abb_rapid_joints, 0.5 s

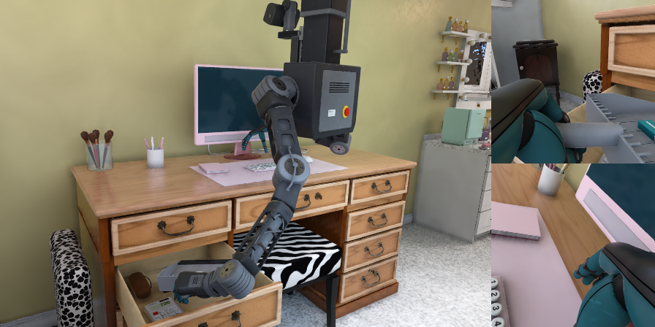R joints 11 38 -22 129 42 -78 16, 441 -139 909, -4 13 -99, 86 51 3, 96, tips 15 -12 123, 21 106 124, 4 106 125, -13 107 122. L joints -43 18 63 46 128 -70 -79, -21 660 654, 54 -27 -79, -71 -65 -26, 0, tips 13 -40 121, 20 -45 124, 4 -47 122, -12 -43 119. Torso joints 416. Base. Camera -759 1232 1250, 66 -72 -22, -73 -68 3
T_ROB_R: MoveAbsJ [11.2,38.1,-22.2,129.5,42.4,-77.7,15.6], vmax, fine, tool0;
T_ROB_R: g_MoveTo 96.0;
T_ROB_R: Set_thumb [14.9,-12.0,123.1];
T_ROB_R: Set_index [21.1,105.7,124.2];
T_ROB_R: Set_middle [4.0,106.3,125.3];
T_ROB_R: Set_ring [-12.5,106.7,121.6];
T_ROB_L: MoveAbsJ [-43.3,18.1,63.3,46.4,127.5,-69.7,-79.4], vmax, fine, tool0;
T_ROB_L: g_MoveTo 0.0;
T_ROB_L: Set_thumb [12.8,-39.5,121.5];
T_ROB_L: Set_index [20.5,-45.1,123.8];
T_ROB_L: Set_middle [4.1,-46.8,122.4];
T_ROB_L: Set_ring [-11.5,-43.2,119.2];
Set_torso [415.8];
Set_base [0.0,0.0,0.0];

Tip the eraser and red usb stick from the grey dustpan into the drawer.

T_ROB_R: MoveAbsJ [11.2,38.0,-22.3,129.4,42.4,-77.6,15.5], vmax, fine, tool0;
T_ROB_L: MoveAbsJ [-47.7,6.2,62.3,69.9,120.5,-52.6,-81.9], vmax, fine, tool0;
T_ROB_L: Set_thumb [24.8,-65.5,109.5];
T_ROB_L: Set_index [18.5,-25.4,113.0];
T_ROB_L: Set_middle [4.6,-42.7,120.3];
T_ROB_L: Set_ring [-11.6,-42.9,119.3];
Set_base [0.0,-0.1,0.0];
